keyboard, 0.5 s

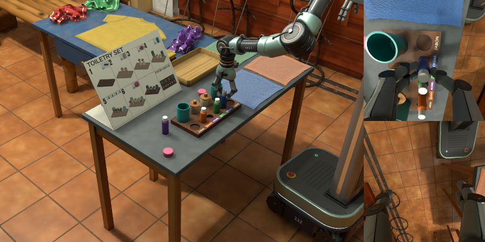R 876 913 2151, 0 100 0, -74 0 -67, 126, tips 0 -75 146, 12 74 147, -12 74 147. L 188 1028 1562, 0 100 0, 74 0 -67, 20, tips 0 19 145, 12 -18 147, -12 -18 146. Base. Camera 1117, 0 60 80, 100 -1 0

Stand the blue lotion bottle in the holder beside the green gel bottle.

L> a1 f3 s1 x15
